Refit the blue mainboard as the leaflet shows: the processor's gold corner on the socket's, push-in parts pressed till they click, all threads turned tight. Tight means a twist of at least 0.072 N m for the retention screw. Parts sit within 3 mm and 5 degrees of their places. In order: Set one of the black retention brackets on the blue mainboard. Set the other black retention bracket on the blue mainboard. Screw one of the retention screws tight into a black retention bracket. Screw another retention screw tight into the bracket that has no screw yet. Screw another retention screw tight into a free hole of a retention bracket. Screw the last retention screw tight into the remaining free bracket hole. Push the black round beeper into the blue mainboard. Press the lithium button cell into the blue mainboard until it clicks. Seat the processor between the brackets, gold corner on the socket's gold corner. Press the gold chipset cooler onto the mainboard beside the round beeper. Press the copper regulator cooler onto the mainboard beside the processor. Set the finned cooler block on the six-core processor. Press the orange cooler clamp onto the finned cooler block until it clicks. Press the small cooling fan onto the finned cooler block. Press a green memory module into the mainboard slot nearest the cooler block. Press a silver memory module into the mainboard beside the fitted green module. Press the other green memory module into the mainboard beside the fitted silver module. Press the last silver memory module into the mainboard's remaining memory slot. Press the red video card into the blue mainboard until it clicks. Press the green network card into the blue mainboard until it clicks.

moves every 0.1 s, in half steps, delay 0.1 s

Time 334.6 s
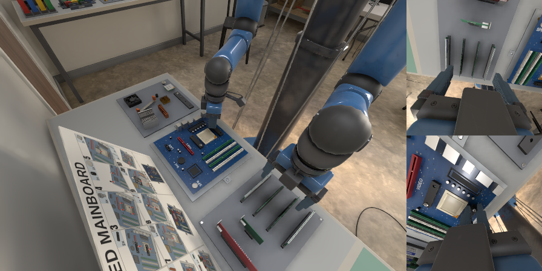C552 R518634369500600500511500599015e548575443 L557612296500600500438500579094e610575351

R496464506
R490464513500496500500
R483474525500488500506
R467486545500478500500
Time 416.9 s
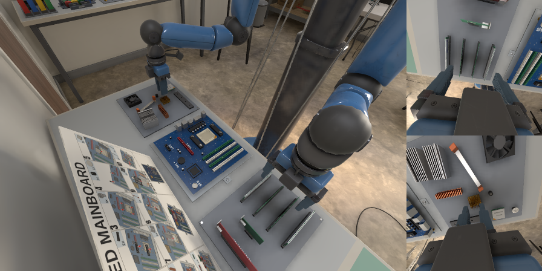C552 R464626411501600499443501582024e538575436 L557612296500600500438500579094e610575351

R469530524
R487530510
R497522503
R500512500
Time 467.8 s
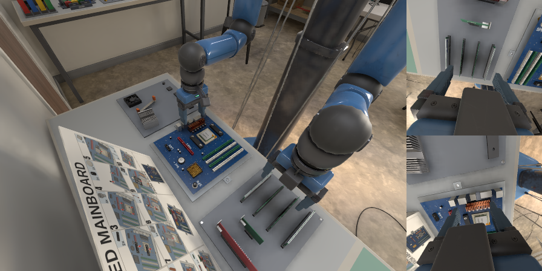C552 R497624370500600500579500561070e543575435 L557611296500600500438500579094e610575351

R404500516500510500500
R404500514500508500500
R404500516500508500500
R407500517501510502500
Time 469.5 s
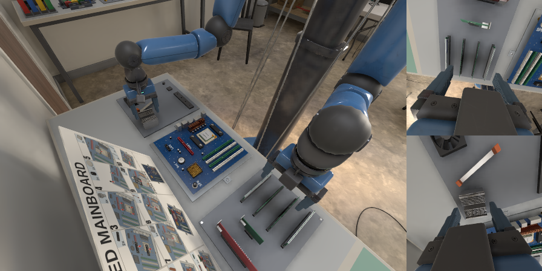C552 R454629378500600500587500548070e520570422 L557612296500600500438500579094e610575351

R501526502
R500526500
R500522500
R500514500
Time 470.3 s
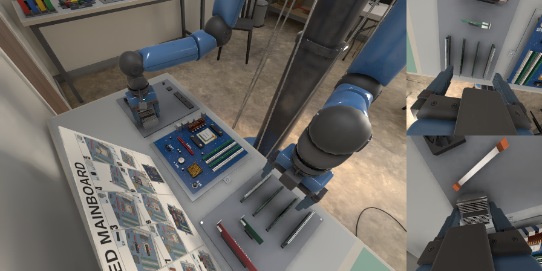C552 R454636378500600500587500548070e520570422 L557612296500600500438500579094e610575351

R500500500500500500460
hold
R500498500500500500460
R501498502500500500490
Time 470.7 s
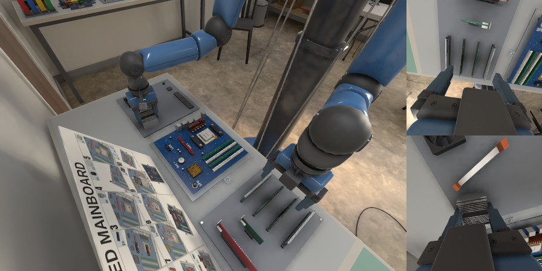C552 R454636378500600500587500548058e520570422 L557612296500600500438500579094e610575351

R500498500500500500490
R500498500500500500490
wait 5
R500482500
R502464499
R512446497
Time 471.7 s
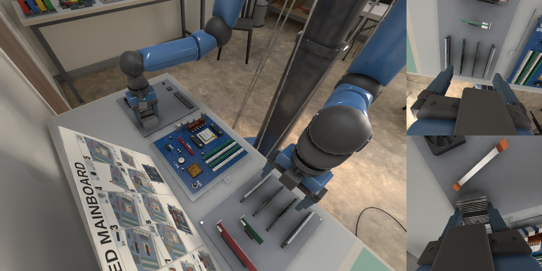C552 R454634378500600501587500548058e520570422 L557612296500600500438500579094e610575351

R524438494
R546450484500496500500
R570470476500492500500
R586486471500492500500
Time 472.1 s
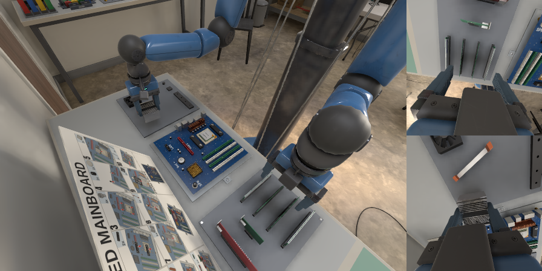C552 R461622375499600500586500550058e527572423 L557612296500600500438500579094e610575351

R593496468499492498500
R597500466499492498500
R597500466500492500500
R595500467500492500500
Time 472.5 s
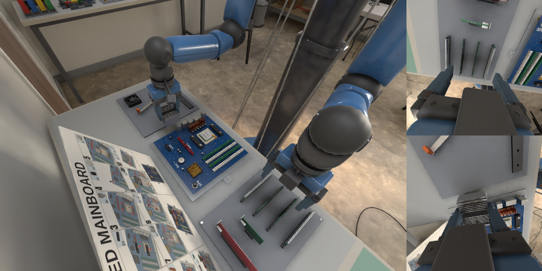C552 R482621368499600500583500555058e536574427 L557612296500600500438500579094e610575351

R595500467499494498500
R593500468499494498500
R589500469499492498500
R572506475499494498500
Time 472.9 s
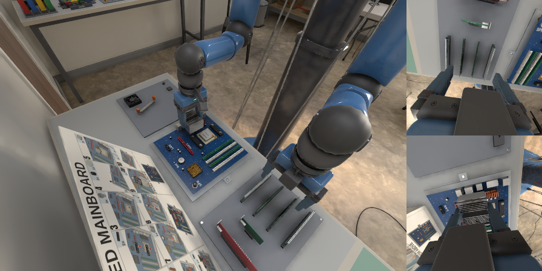C552 R503621361499600500580500560058e542575430 L557612296500600500438500579094e610575351

R551512482499496498500
R528518490
R509520496
R502518499
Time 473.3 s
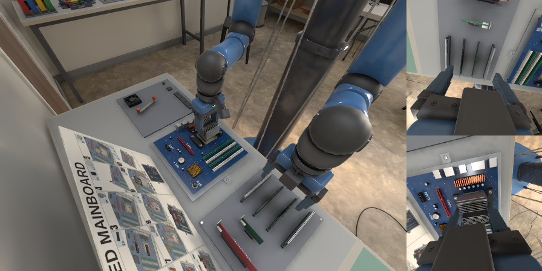C552 R512624357500600500578500562058e543575430 L557612296500600500438500579094e610575351

R500514500
R500508500
hold
hold
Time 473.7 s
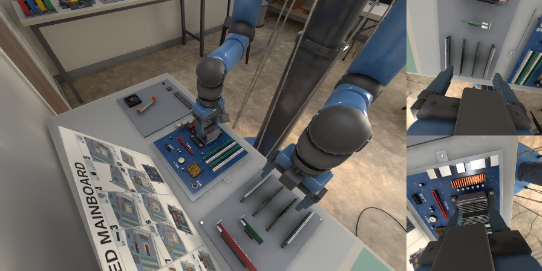C552 R512628357500600500578500562058e543575431 L557612296500600500438500579094e610575351

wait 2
R498504501
R498508501499500503500
R500508500
R502508499500500500500
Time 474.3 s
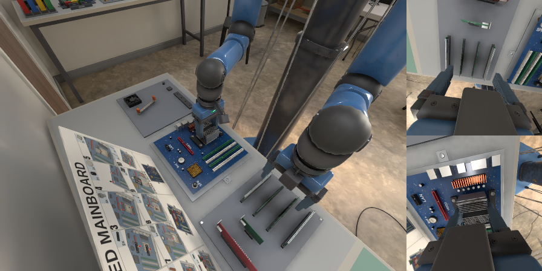C552 R512629357499600500578501562058e543575431 L557612296500600500438500579094e610575351

R500504500
hold
hold
R500498500
hold
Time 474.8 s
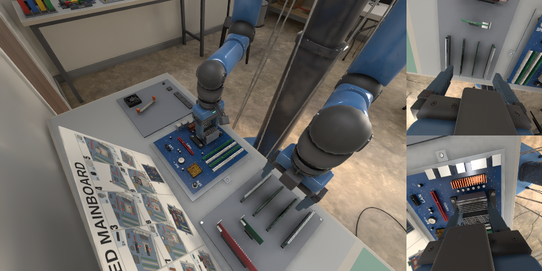C552 R512629357500600500579500562058e543575431 L557612296500600500438500579094e610575351

hold
hold
R500500500500500500510
R500500500500500500508
hold
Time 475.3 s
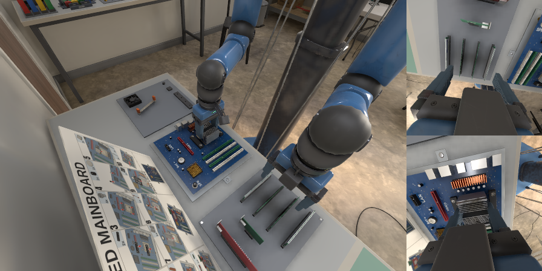C552 R512629357500600500579500562058e543575431 L557611296500600500438500579094e610575351

hold
hold
hold
R500492500
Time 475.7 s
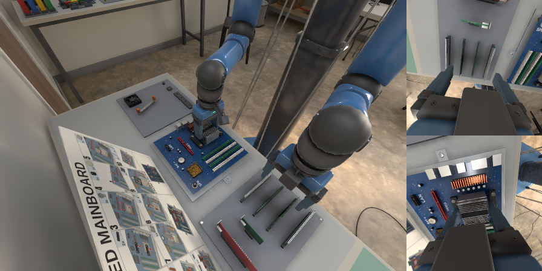C552 R512629357500600500579500562066e543575431 L557612296500600500438500579094e610575351

R501470502
R492456506500498500500
R467458515500496500500
R441468526500492500460
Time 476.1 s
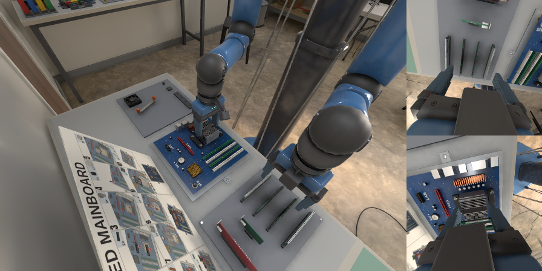C552 R510623358499600499578501563066e542575431 L557612296500600500438500579094e610575351

R418484536500488500460
R405496542502486499460
R400500542503486501460
R400500542501486502472
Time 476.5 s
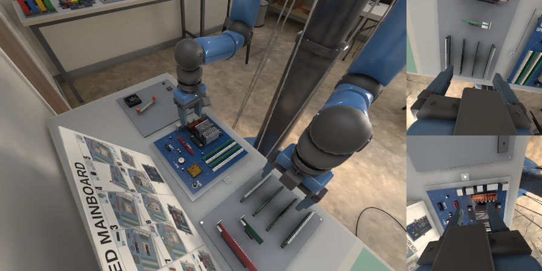C552 R492620366500600500572500570041e538574429 L557611296500600500438500579094e610575351

R401500544501486502500
R401498544501488502500
R403500543500488500500
R401500544500486500500
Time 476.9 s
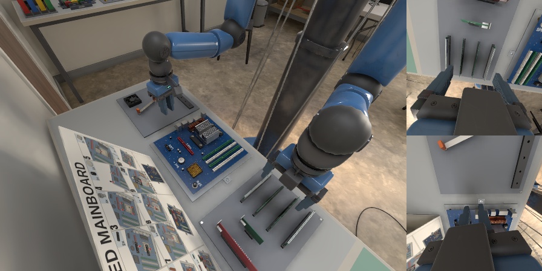C552 R470620376500600500565500576020e530573426 L557612296500600500438500579094e610575351

R400500542501486502500
R404502540501486502500
R416508537501488502500
R436520528501490502500
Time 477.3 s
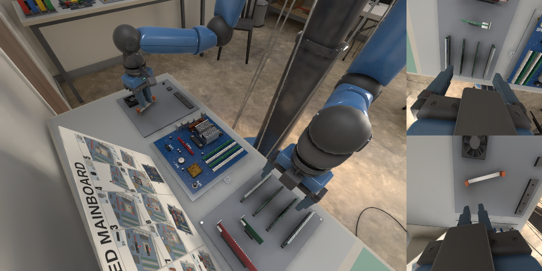C552 R449620385500600500556500583020e517569424 L557612296500600500438500579094e610575351

R462536517
R484542507
R495532502
R500520500
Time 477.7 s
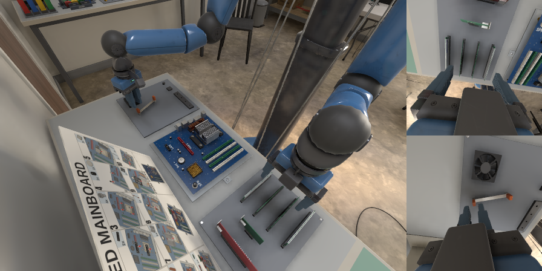C552 R442627388500600500553500585020e514568423 L557612296500600500438500579094e610575351

hold
R500502500
R500500500
hold
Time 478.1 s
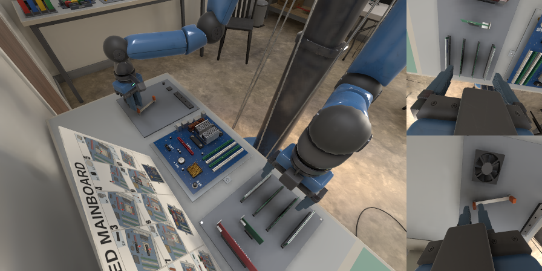C552 R442630388500600500554500584020e514568423 L557612296500600500438500579094e610575351

hold
R500514500
R502528499
R502528499
R500522500
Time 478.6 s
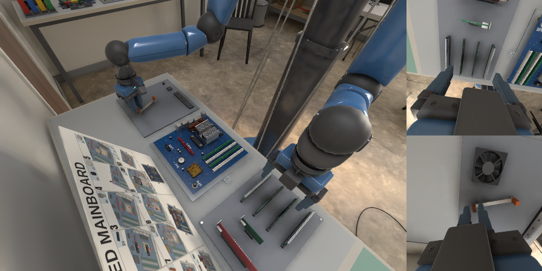C552 R442634388500600500554500584020e514568423 L557612296500600500438500579094e610575351

R500512500
hold
hold
R500498500500500500480
hold
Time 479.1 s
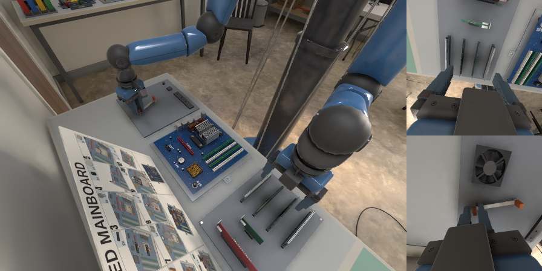C552 R442636388500600500554500584020e513567423 L557612296500600500438500579094e610575351

hold
hold
hold
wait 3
R500488500
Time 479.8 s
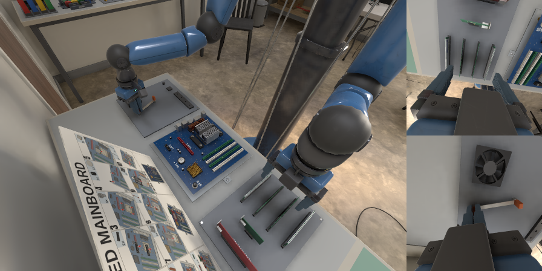C552 R442636388500600500554500584007e513567423 L557612296500600500438500579094e610575351

R500472500
R500458500
R503446501
R511438495
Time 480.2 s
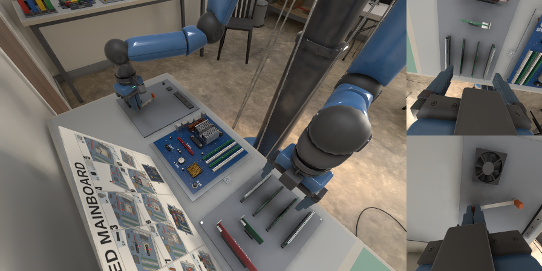C552 R442629388499600500554500584007e514568423 L557612296500600500438500579094e610575351

R520436487
R541452473499506498500
R564472461499512498500
R577488453500514500500
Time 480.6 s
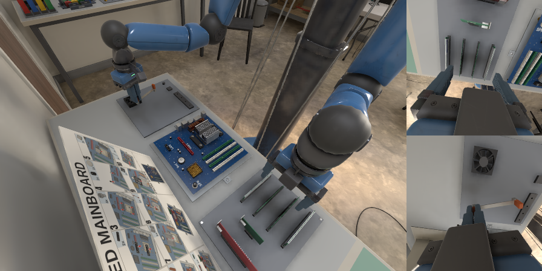C552 R448617384500600500556501583007e519569423 L557612296500600500438500579094e610575351

R584496448500514500500
R586500447499514498500
R587500449499514498500
R584500448500512500500
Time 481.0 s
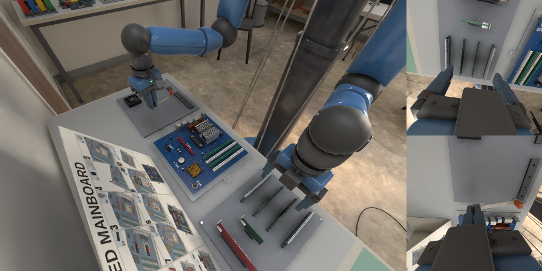C552 R464616374499600500564500577007e526571423 L557612296500600500438500579094e610575351

R584500448500512500500
R586500447499514498500
R584500448499514498500
R582500448499512498500
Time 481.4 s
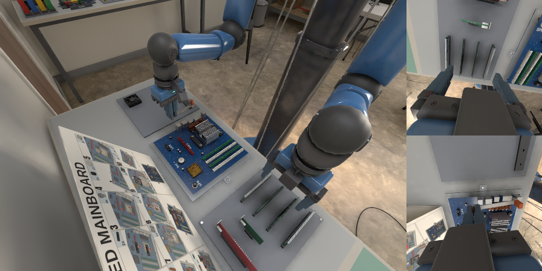C552 R483616362499600500571501570007e533573423 L557612296500600500438500579094e610575351

R579502452499512498500
R564506461499510498500
R543514474499508498500
R522520486
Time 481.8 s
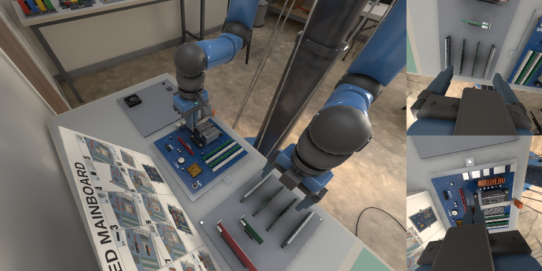C552 R501617351500600500578500563007e537573421 L557612296500600500438500579094e610575351

R507522495
R500518500
R498514501
hold
